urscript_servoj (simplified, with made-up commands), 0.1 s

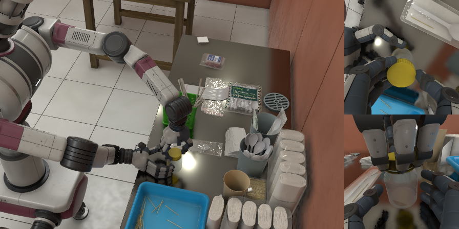R joints 89 0 40 85 -9 82 49, 667 23 36, 98 17 -10, 17 -99 0, 64, tips 0 -42 145, 23 42 147, 0 40 146, -23 40 146. L joints 105 -3 55 43 -58 -72 -120, 685 28 93, 0 0 -100, 93 37 0, 44, tips 0 31 144, 23 -17 146, 0 -30 146, -23 -21 147. Torso joints 182. Camera 802 -919 1272, -10 69 -72, 98 19 5
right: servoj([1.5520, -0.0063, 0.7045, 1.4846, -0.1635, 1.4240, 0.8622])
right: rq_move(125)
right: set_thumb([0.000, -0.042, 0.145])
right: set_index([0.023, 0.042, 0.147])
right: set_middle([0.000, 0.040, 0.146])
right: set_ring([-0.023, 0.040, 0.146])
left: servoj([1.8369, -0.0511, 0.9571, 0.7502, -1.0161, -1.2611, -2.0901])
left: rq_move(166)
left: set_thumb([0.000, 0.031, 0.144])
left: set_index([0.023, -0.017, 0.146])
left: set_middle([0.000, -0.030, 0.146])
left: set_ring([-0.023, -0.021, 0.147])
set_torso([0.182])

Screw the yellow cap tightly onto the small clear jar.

right: servoj([1.5524, -0.0061, 0.7041, 1.4848, -0.1647, 1.4234, 0.8631])
right: rq_move(124)
right: set_index([0.023, 0.041, 0.147])
right: set_middle([0.000, 0.041, 0.147])
right: set_ring([-0.023, 0.041, 0.147])
left: servoj([1.8340, -0.0530, 0.9572, 0.7438, -1.0146, -1.2648, -2.0930])
left: rq_move(197)
left: set_thumb([0.000, 0.009, 0.137])
left: set_index([0.023, -0.009, 0.144])
left: set_middle([0.000, -0.018, 0.143])
left: set_ring([-0.023, -0.006, 0.142])
